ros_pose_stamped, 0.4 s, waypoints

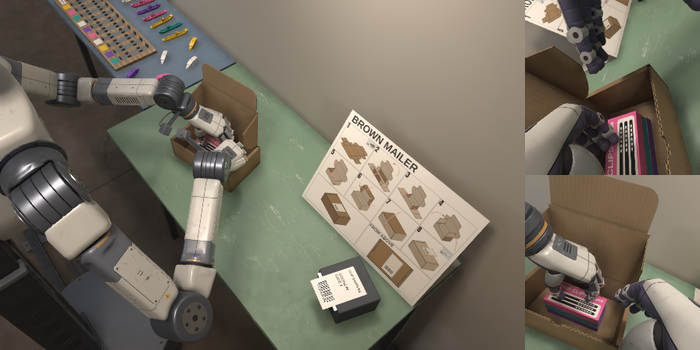R 463 -120 923, -7 41 -91, 98 19 1, 96, tips 15 -12 123, 21 106 124, 4 106 126, -13 104 122, -28 101 104. L 526 -12 848, 9 5 -99, -58 81 -1, 40, tips 15 -19 124, 21 -75 125, 4 -75 125, -12 -75 122, -28 -78 109. Base. Camera 59 -784 1927, 38 45 -81, 76 -65 0
right_pose: {position: {x: 0.4630, y: -0.1196, z: 0.9234}, orientation: {x: -0.622, y: -0.753, z: -0.139, w: 0.164}}
right_gripper: {position: 0.0960}
right_thumb: {thumb_x: 0.0153, thumb_y: -0.0124, thumb_z: 0.1230}
right_index: {index_x: 0.0211, index_y: 0.1056, index_z: 0.1242}
right_middle: {middle_x: 0.0038, middle_y: 0.1061, middle_z: 0.1255}
right_ring: {ring_x: -0.0126, ring_y: 0.1040, ring_z: 0.1219}
right_little: {little_x: -0.0282, little_y: 0.1007, little_z: 0.1039}
left_pose: {position: {x: 0.5261, y: -0.0117, z: 0.8480}, orientation: {x: -0.306, y: 0.951, z: 0.011, w: 0.051}}
left_gripper: {position: 0.0402}
left_thumb: {thumb_x: 0.0149, thumb_y: -0.0195, thumb_z: 0.1242}
left_index: {index_x: 0.0209, index_y: -0.0747, index_z: 0.1252}
left_middle: {middle_x: 0.0037, middle_y: -0.0746, middle_z: 0.1251}
left_ring: {ring_x: -0.0123, ring_y: -0.0750, ring_z: 0.1219}
left_little: {little_x: -0.0280, little_y: -0.0776, little_z: 0.1092}
base: {forward: 0.0000, left: 0.0000, turn_left: 0.000}

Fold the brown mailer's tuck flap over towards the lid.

right_pose: {position: {x: 0.4658, y: -0.0973, z: 0.9778}, orientation: {x: -0.625, y: -0.767, z: -0.135, w: 0.054}}
right_gripper: {position: 0.0691}
right_thumb: {thumb_x: 0.0153, thumb_y: 0.0035, thumb_z: 0.1240}
right_index: {index_x: 0.0210, index_y: 0.0838, index_z: 0.1253}
right_middle: {middle_x: 0.0039, middle_y: 0.0861, middle_z: 0.1251}
right_ring: {ring_x: -0.0125, ring_y: 0.0853, ring_z: 0.1219}
right_little: {little_x: -0.0278, little_y: 0.0798, little_z: 0.1096}
left_pose: {position: {x: 0.5166, y: -0.0087, z: 0.8857}, orientation: {x: -0.342, y: 0.939, z: 0.016, w: 0.038}}
left_gripper: {position: 0.0960}
left_thumb: {thumb_x: 0.0159, thumb_y: 0.0154, thumb_z: 0.1216}
left_index: {index_x: 0.0212, index_y: -0.1125, index_z: 0.1209}
left_middle: {middle_x: 0.0037, middle_y: -0.1057, middle_z: 0.1254}
left_ring: {ring_x: -0.0123, ring_y: -0.1033, ring_z: 0.1220}
left_little: {little_x: -0.0280, little_y: -0.1014, little_z: 0.1038}
base: {forward: 0.0000, left: 0.0001, turn_left: 0.000}
